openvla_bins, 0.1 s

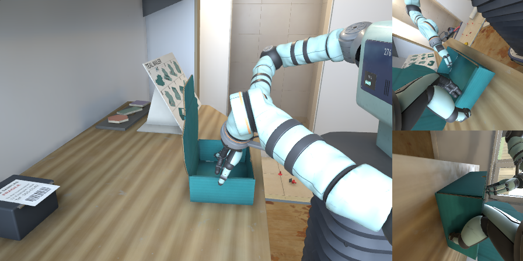R 71 75 919, -67 64 39, -15 39 -91, 9, tips 11 29 103, 17 51 104, 3 51 104. L 58 102 672, -32 90 29, -7 28 -96, 33, tips 12 -16 104, 17 -59 104, 3 -63 105. Base. Camera 416, 0 -94 -35

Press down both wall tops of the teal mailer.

128 128 128 128 128 128 0 128 128 128 128 128 128 128 128 128 128 130 129 128 128 128 111 128 128 128 128 127 128 128 128 128 128 128 128
